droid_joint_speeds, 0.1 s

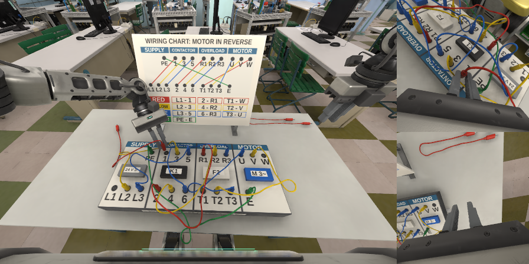R joints 99 75 -93 100 -87 95 -155, 412 -400 215, 0 0 -100, 0 -100 0, 21. L joints 92 34 -118 80 -42 77 63, 394 133 95, -54 -37 -76, -56 83 0, 12. Torso joints 429. Base. Head 0 50. Camera 117 0 497, 64 0 -77, 0 -100 0

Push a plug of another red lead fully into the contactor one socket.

[0.00, 0.00, 0.00, 0.00, 0.00, 0.00, 0.00, 0.81, 0.02, 0.00, 0.00, 0.06, 0.00, -0.03, 0.05, 0.94, 0.000, 0.000, 0.000, 0.00, 0.00, 0.00]
